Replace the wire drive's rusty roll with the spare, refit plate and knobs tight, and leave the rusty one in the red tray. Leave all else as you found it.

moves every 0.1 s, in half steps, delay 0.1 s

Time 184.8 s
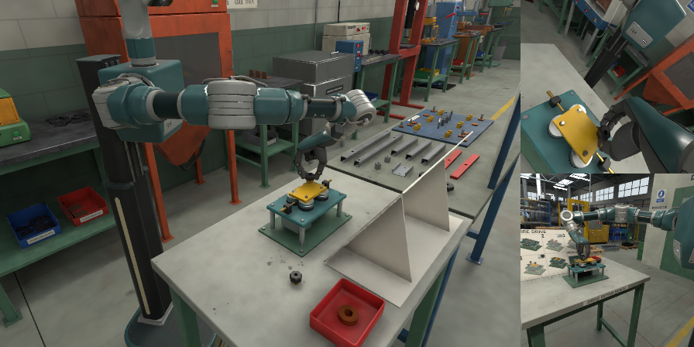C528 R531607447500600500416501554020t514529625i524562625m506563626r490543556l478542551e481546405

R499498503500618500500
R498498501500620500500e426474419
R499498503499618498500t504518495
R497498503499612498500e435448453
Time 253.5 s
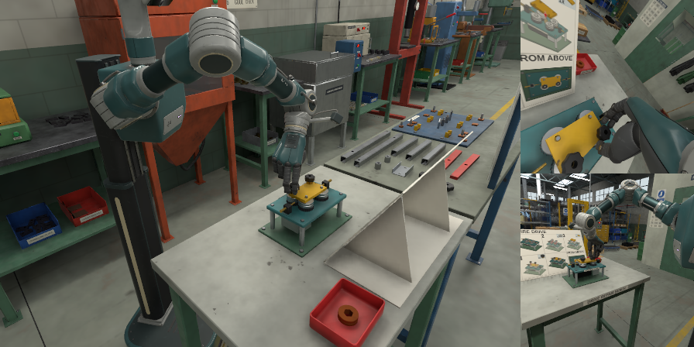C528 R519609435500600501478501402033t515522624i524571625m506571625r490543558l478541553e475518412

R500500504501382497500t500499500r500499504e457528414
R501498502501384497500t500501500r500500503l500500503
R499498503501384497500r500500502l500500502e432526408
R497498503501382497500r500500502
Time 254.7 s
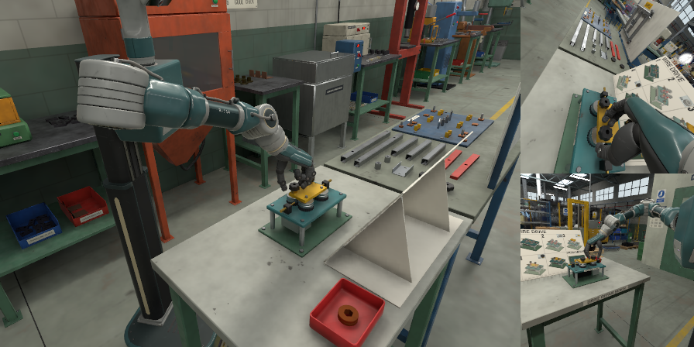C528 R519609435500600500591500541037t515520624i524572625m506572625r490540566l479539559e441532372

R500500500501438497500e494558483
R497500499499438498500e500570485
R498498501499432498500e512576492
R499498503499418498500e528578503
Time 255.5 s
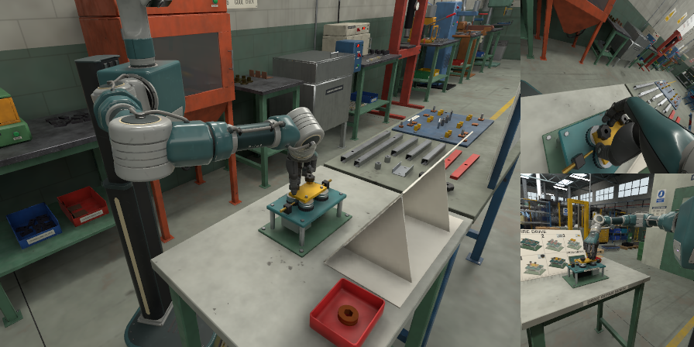C528 R519609435500600500503500600037t515520624i524572625m506572625r490540566l479539559e448553372

R497500503500382500500e586510564
R499500503500382500500
R499500503499380498500
R498502501497380499500
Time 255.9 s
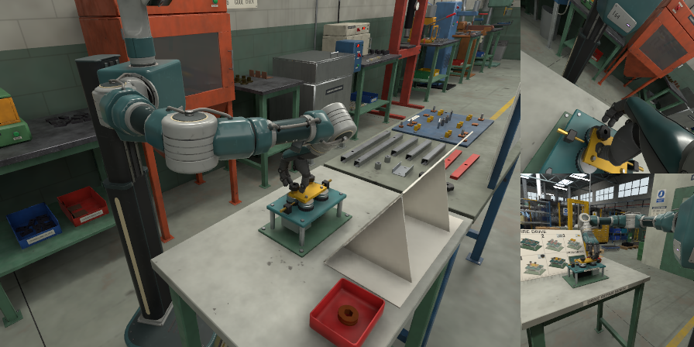C528 R519609435500600502428499570037t515520624i524572625m506572625r490540566l479539559e465556384

R498500501497380497500
R499498503497382497500
R499498503497384497500
R498498501497396497500e525390550
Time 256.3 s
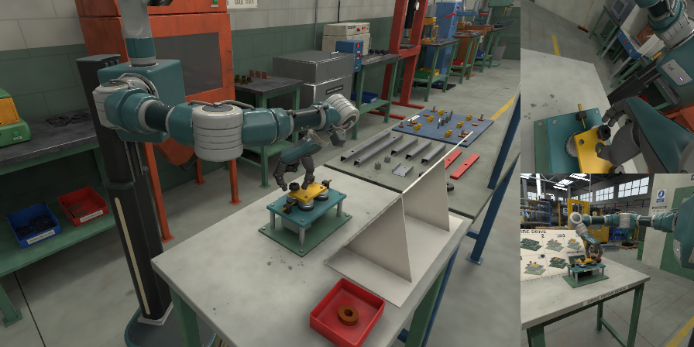C528 R519609435500600502400500493037t515520624i524572625m506572625r490540566l479539559e475556396

R497498499497410499500
R499496498499428498500e503486507
R498502501500458500500
hold
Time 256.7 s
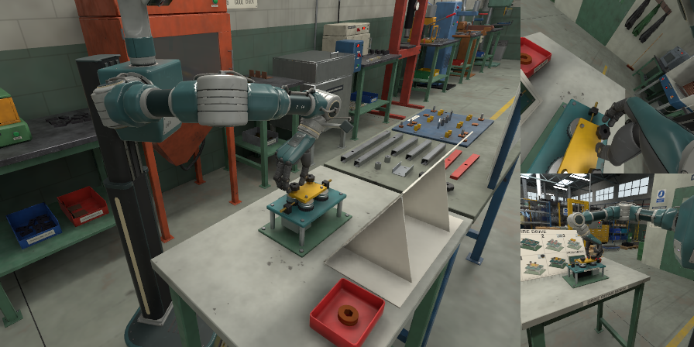C528 R519609435500600501421501439037t515520624i524572625m506572625r490540566l479539559e478543401

hold
R498498505500500500500
hold
hold
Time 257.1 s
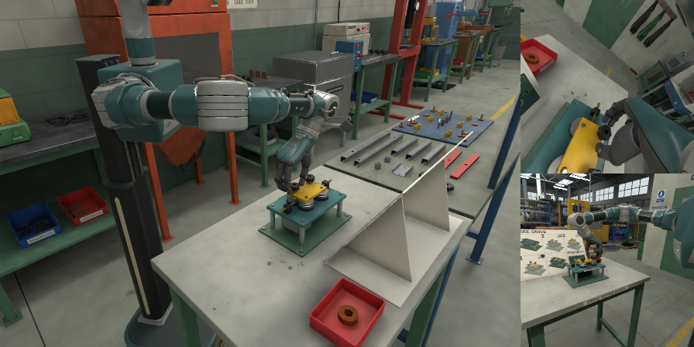C528 R519609435500600500423500437037t515520624i524572625m506572625r490540566l479539559e478545401

Rt500504500i500496500m500496500
R498498501500502500500t500505500i500495500m500495500
R498498501500504500500i500495500m500495500
R499498503498506501500t500504500i500495500m500495500
R499500503498510501500t500504500i500495500m500495500
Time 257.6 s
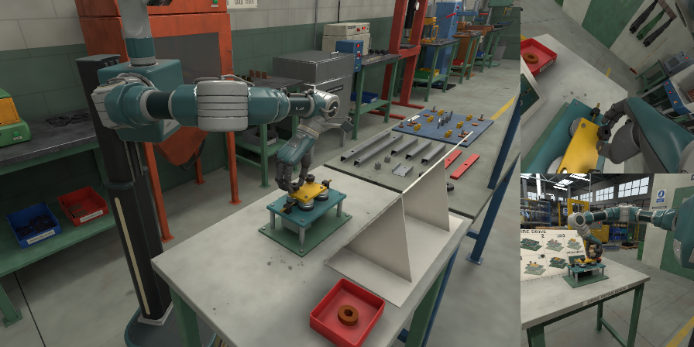C528 R519609435500600501422501438028t515525624i524568625m506568625r490540566l479539559e478545401

R497500503500522500500i500495500m500495500e501500502
R497500503499558498500t500499500i500497500m500499500
R499498503499594498500t501510498i499495499m500495498r500500499l500500499
R499500503500614500500t503522493i498491496m500491495r500500497l500500497e487518475
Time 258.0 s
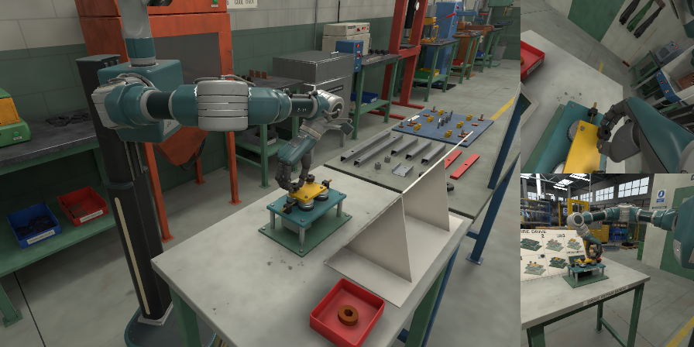C528 R519609435500600500411500455023t514526624i524564626m506564626r490540566l479539559e478545401

R499500503501618502500t503522493i498490496m500490495
R499498503498618501500t503522492i498489496m500489495r500500497e465510452
R498498501500618500500t503524492i498487496m499488495r500500497l501501498
R496496502500618500500t503525491i498486496m499487495l501501498e441506433
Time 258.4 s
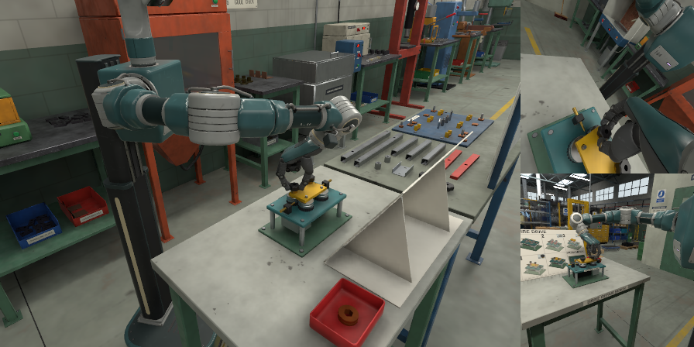C528 R519609435500600500406500534020t515529624i524564625m506564625r490540563l479539557e473549393

R497496503500618500500t503526490i498485495m499487494r500500497l501501498
R497498503500618500500r500500497l500500498e420496431
R497496503500618500500l500500498
R497496503500618500500r500501497l500500498e416478446
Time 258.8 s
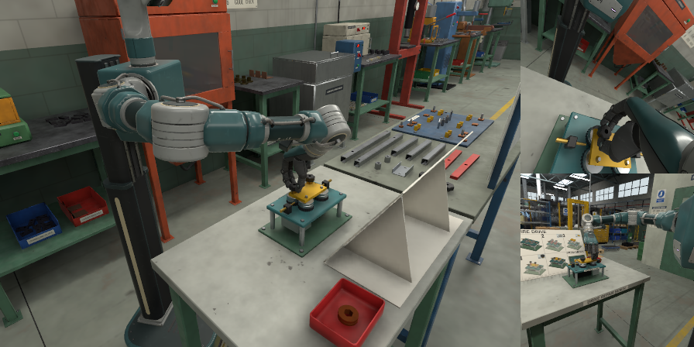C528 R519609435500600499462501593019t515530624i524563625m505563625r490540560l479540554e459549379

R497498503500614500500
R497496503499602498500
R498498505500588500500r499501499l500501499e455464483
R498498505500578500500
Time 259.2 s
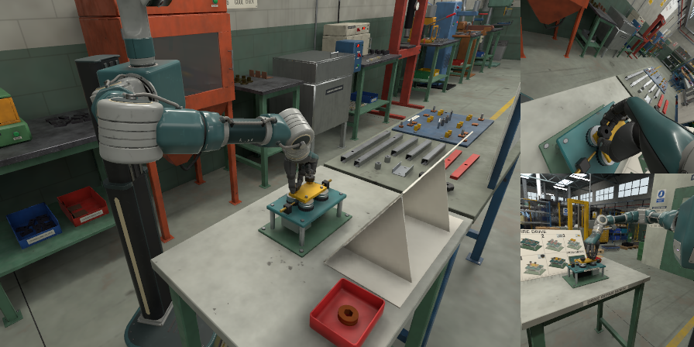C528 R519609434500600500539500592019t515530624i524563625m505563625r490541557l479540552e443544370

R498498505500572500500
R498498505500568500500r500501499e487472501
R496498506498566501500e495498498
R496498506498568501500e502528495
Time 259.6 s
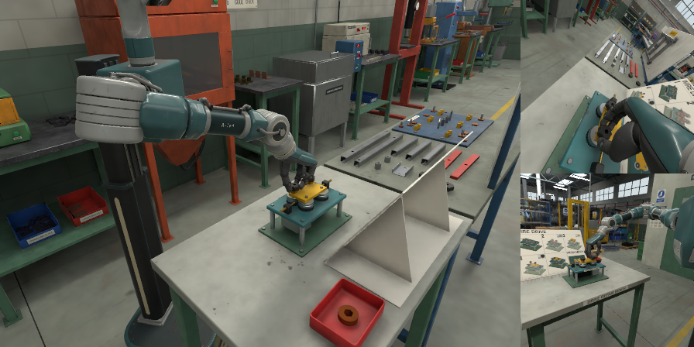C528 R519609434500600500580500560019t515529624i524563625m505563625r490542556l478541551e439536370

R497498503498578501500e511544495
R497498503498586501500e528550505
R497498503498598501500
R499500503496608502500
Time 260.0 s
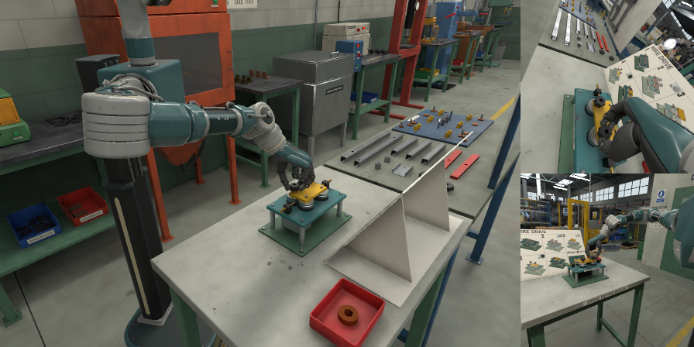C528 R519609435500600501599500511019t514530624i524563625m505564625r490542556l478541551e441543369

R499500503496616502500
R499498503497620503500e599488572
R498498501497620503500e592484577
R498498501497620503500e581490577
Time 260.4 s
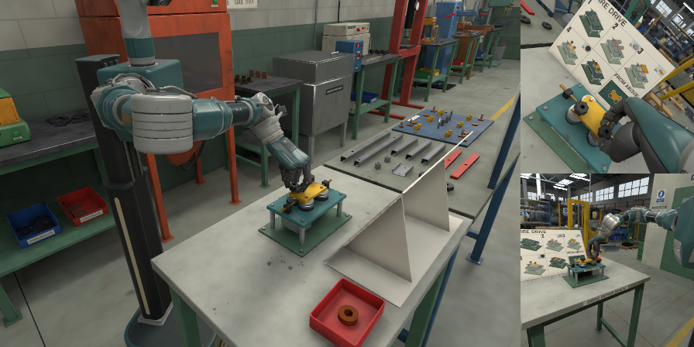C528 R519609435501600502578500437019t513530624i524563625m505564625r490542556l478541551e458544379

R496500502497620503500e569472579
R496500500497618503500t510526490e559448587
R496498500496598502500e539442572
R495498502496568502500t514526490m500486494e522460549
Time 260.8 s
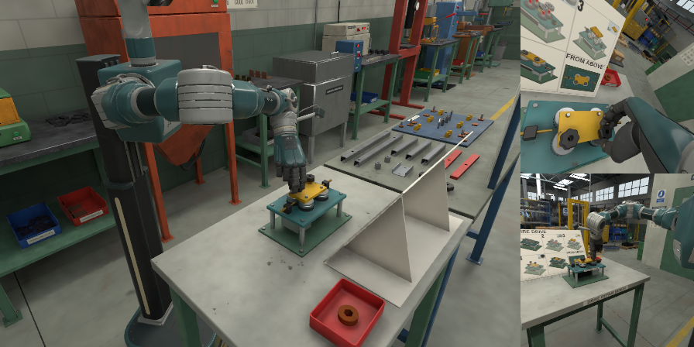C528 R519609435501600501506501400018t508530623i525561625m506564625r490543556l478541551e473537395

R495498502499548503500
R495498502501540502500e513494523
R496498502500492500500t516526490m499485494e499500498
R497498503499476498500
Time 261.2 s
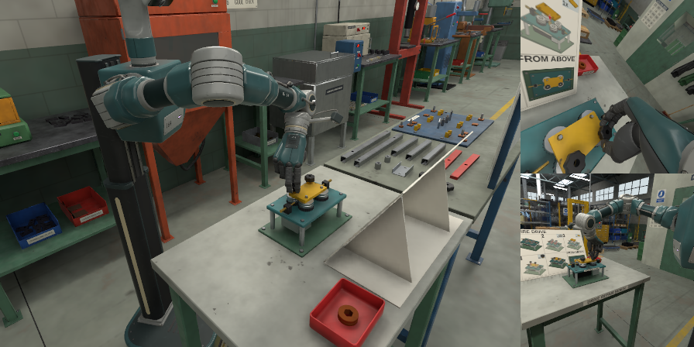C528 R519609435500600500467500406018t508530623i525561625m507565625r490543556l478541551e476532403

Rt517527490i496488495
hold
hold
Rt511520494i498490497m499490496
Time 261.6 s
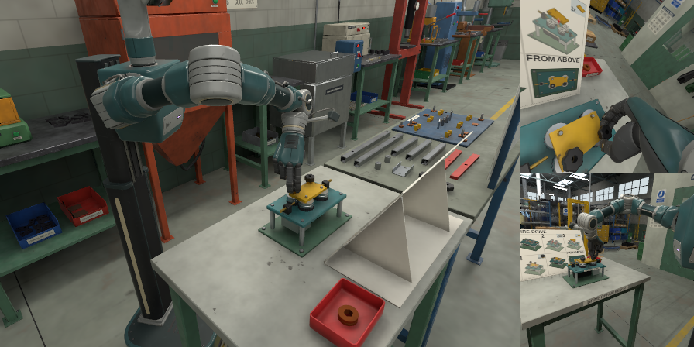C528 R519609435501600500477500403019t511530623i524562625m506564625r490543556l478541551e475531402

R496498502500500500500t503506499i500497499m500497499
Rt500499500i500501500m500501500
R496498502500500500500t500499500
Rt500499500i500502500m500502500
R499496503500498500500t500498500i500502500m500502500
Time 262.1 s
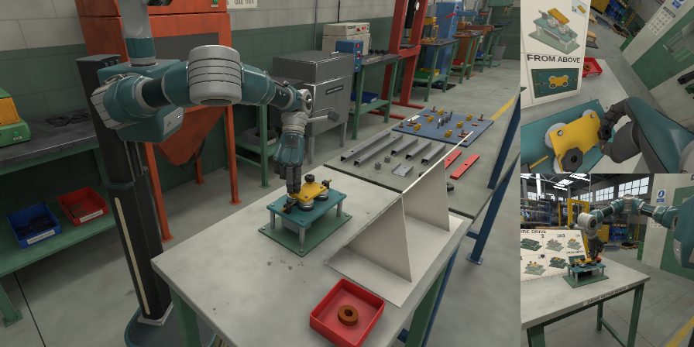C528 R519609435501600500478500402022t510527624i524563625m506566625r490543556l478541551e475531401

R499480503t502494500i500507500m500506500r500499502l500499502
R499458503500498500500t504488500i499513500m500511500r500499504
R498436505500488500500t504486500i499516500m500515500l500498505e482450504
R493424510500476500500t503487500i500515500m500514500r500499506l500499503e474434505
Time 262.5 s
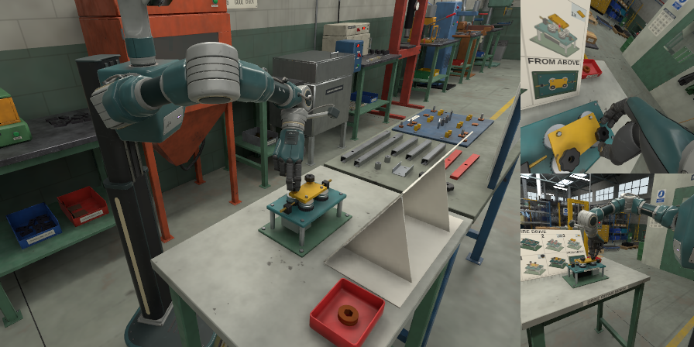C528 R519605435501600500479500402035t512521624i524571625m506572625r490542558l478541553e474530401

R481414522500460500500i500509500e464432499
R468414532501450502500r500499505l501500502
R467426533501452502500r500500502
R471446528501466502500r500500502e471460498
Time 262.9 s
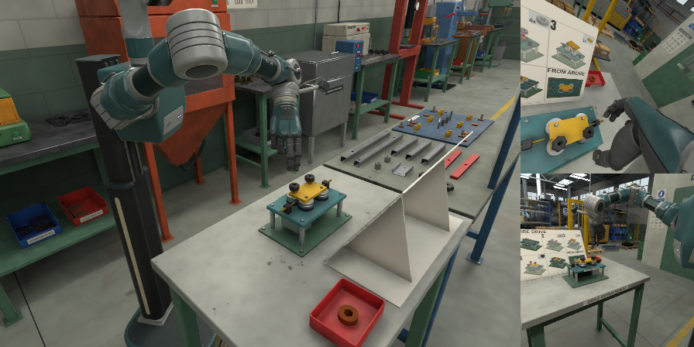C528 R516589438501600500504500400061t515509624i524585625m506585625r490540564l478540556e467516401

R484472518500482500500l500500502e483472506
hold
hold
Rl500500501
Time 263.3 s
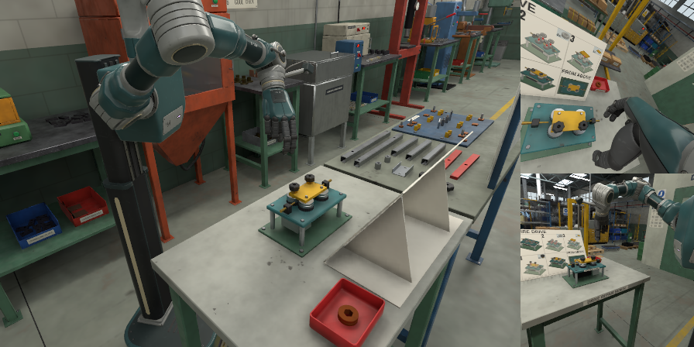C528 R512581442500600500520500402062t515508624i524585625m506585625r490540566l479539559e463511401

hold
hold
hold
hold
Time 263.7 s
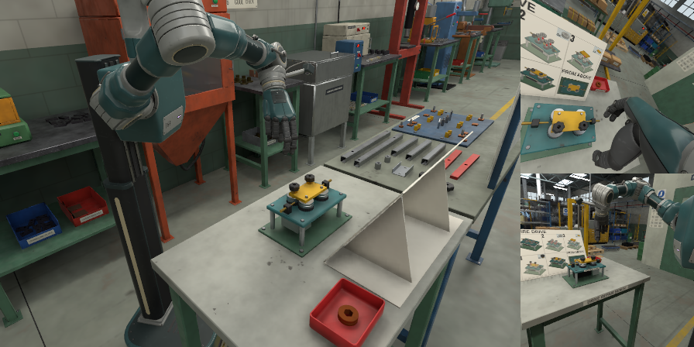C528 R512582442500600500520500402062t515508624i524585625m506585625r490540566l478539559e463511401

hold
hold
hold
hold
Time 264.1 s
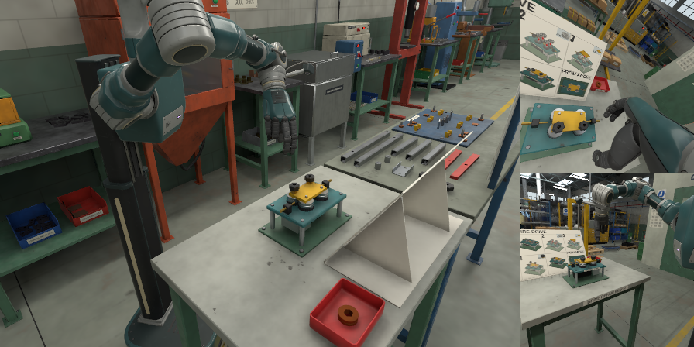C528 R512582442500600500520500402062t515508624i524585625m506585625r490540566l478539559e463511401

hold
hold
hold
hold
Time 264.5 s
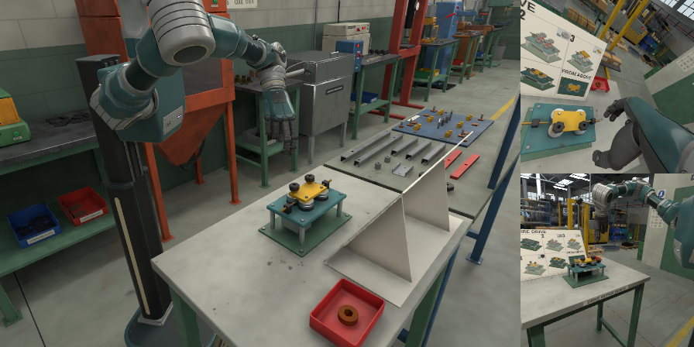C528 R512582442500600500520500402062t515508624i524585625m506585625r490540566l478539559e463511401

done
